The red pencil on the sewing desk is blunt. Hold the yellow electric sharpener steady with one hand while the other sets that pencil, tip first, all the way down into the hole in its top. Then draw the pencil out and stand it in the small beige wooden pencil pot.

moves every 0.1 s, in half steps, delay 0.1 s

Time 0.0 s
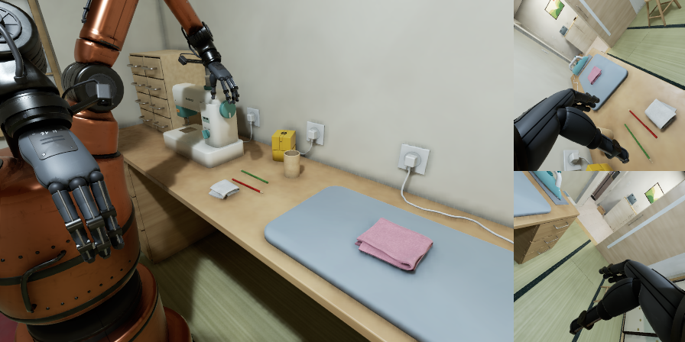C527 R453549319500600500568500426081t513490603i518589604m503590605r489590602e368463338 L469553496500600501432499574081t513510603i518411604m503411605r489410602e428459464

hold
R500504500 L500504500
R500514500e500516500 L500514500e500516500
R500530500e498532501 L500530500e499532498
R498544501e500544500 L500542500e500544500
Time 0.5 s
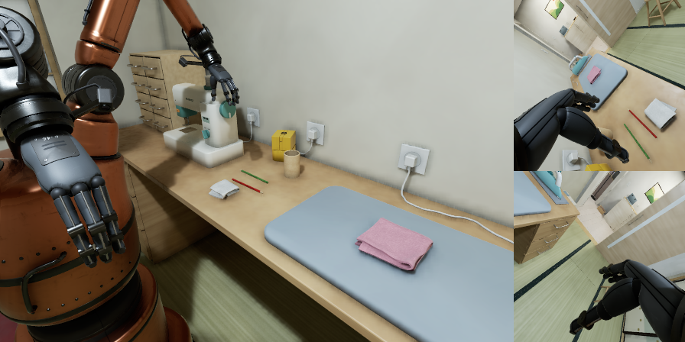C527 R453552319500600500568500426081t513490603i518589604m503590605r489590602e368464338 L469555496500600501432499574081t513510603i518411604m503411605r489410602e429460465

R500550500e504546498 L500550500e503546503
R500550500e504544500 L498550501e503544503
R500544500e503542501 L498544501e501542502
R500540500e500540500 L500542500e500540500
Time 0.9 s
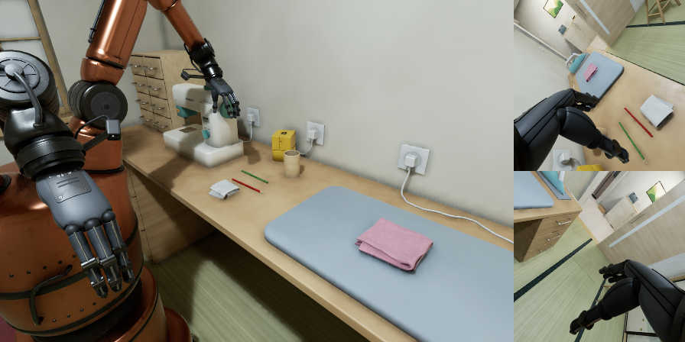C527 R453562319500600500568500426081t513490603i518589604m503590605r489590602e369474338 L469566496500600501432499573081t513510603i518411604m503411605r489410602e429470465

R498540501e500542500 L500540500e500542500
R500540500e500542500 L500540500e499542498
R500540500e500542500 L498540501e497542499
R500540500e500542500 L500540500e497540499
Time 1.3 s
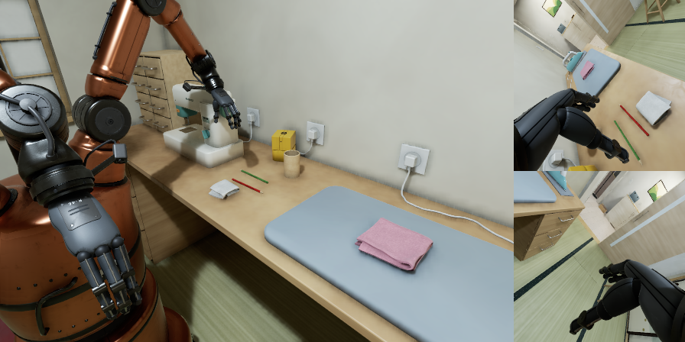C527 R453571319500600500568500426081t513490603i518589604m503590605r489590602e369483338 L469575496500600501432499574081t513510603i518411604m503411605r489410602e429479465

R500536500e497540499 L500536500e497540497
R500526500e494534501 L500524500e495534493
L500510500
hold
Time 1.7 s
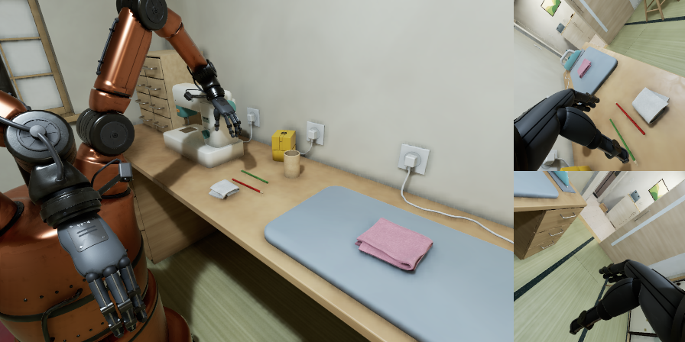C527 R453578319500600500568500426081t513490603i518589604m503590605r489590602e368492338 L469581496500600501432499574081t513510603i518411604m503411605r489410602e428487465

L500500500
hold
hold
hold
Lt500503499i500496498m500498499
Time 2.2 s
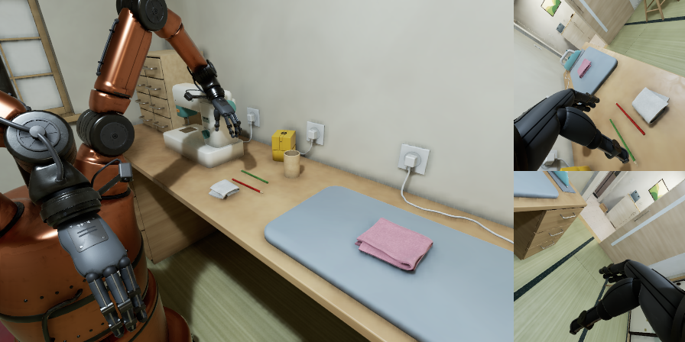C527 R453578319500600500568500426081t513490603i518589604m503590605r489590602e368492338 L469581496500600501432499574081t513510603i518411604m503411605r489410602e428487464

Lt500510495i500489494m500493496r500496498
Lt498515491i500483489m500485491r500492496
Lt500517487i500482487m500484489r500484490
Lt500512490i500487490m500489492r500484488
Li500493493m500492494
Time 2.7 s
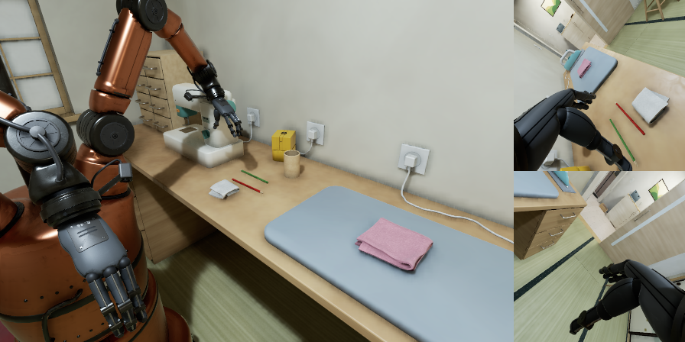C527 R453578319500600500568500426081t513490603i518589604m503590605r489590602e368492338 L469582496500600501432499574081t512525595i518397597m503397597r489402598e428487464

Lm500495496r500493494
hold
L503498503t500498502i500507505m500505504r500505504
L523496514502496499500t501496504m500505504r500505504
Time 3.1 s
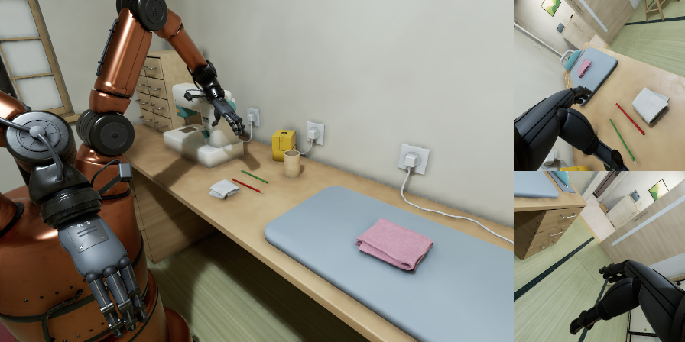C527 R453578319500600500568500426081t513490603i518589604m503590605r489590602e368492338 L469582496500600501432499574081t512531589i518390590m503389591r489389588e428487464

L546494526505492496500i500507505m500505504r500505504
L564494538507488495500t500497503i500504503m500505504r500505504
L576494546508486494500t500498502m500504503
L580494550510486493500t500498502
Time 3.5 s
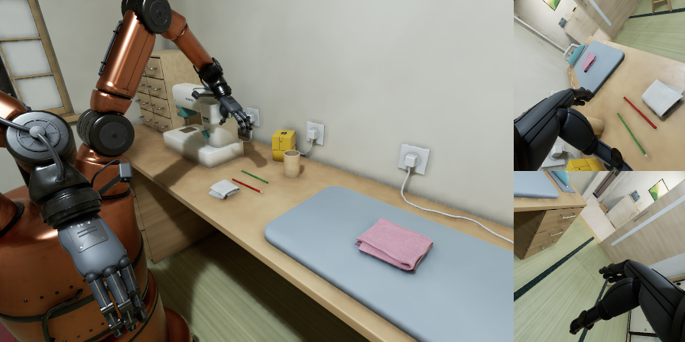C527 R453578319500600500568500426081t513490603i518589604m503590605r489590602e368492338 L478581502501600504428498570081t513527593i518398596m503395596r489395593e431490467

L579496551510484493500t500496502
L577500554509482492500t500497501i500503501m500502501
L576504555511482491500t500499500i500500499m500501500
L573508558511482491500t500499501i500499500m500499500
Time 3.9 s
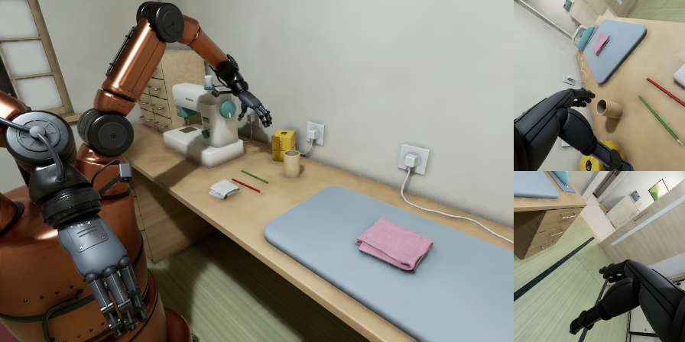C527 R453578319500600500568500426081t513490603i518589604m503590605r489590602e368492338 L495580513505599511421497561081t513523596i518399597m503398598r489398595e438496471

L569510560511480491500m500499499
L566518563514478492500m500499500
L562524565516476491500
L555532568515476489500t500500499
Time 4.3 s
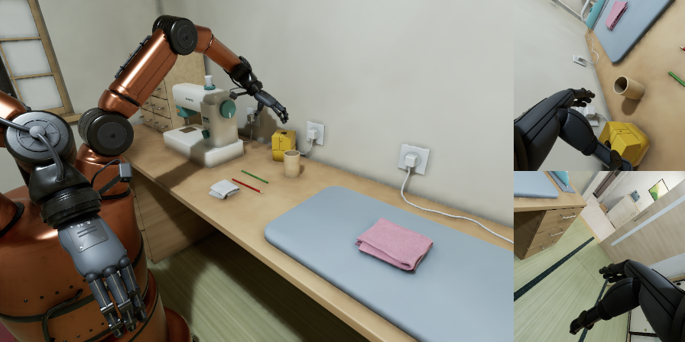C527 R453578319500600500568500426081t513490603i518589604m503590605r489590602e368492338 L510582526509597521412497548081t513522597i518398597m503398598r489398595e445504476

L546538567515476489500
L532540560509484492500
L520534546505492496500
L509520527t500501500
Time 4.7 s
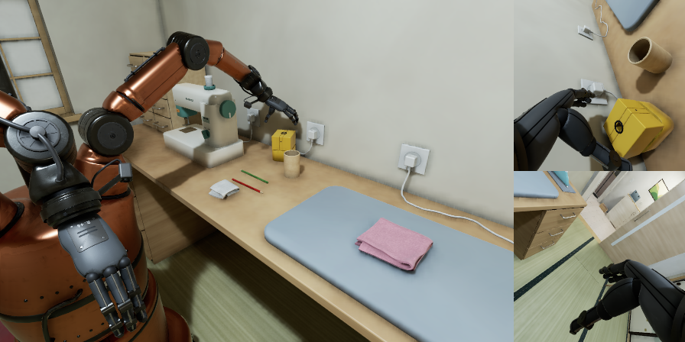C527 R453578319500600500568500426081t513490603i518589604m503590605r489590602e368492338 L520590540511594531406500534081t513522596i518398597m503398598r489398595e451516482

L501506508
hold
hold
hold
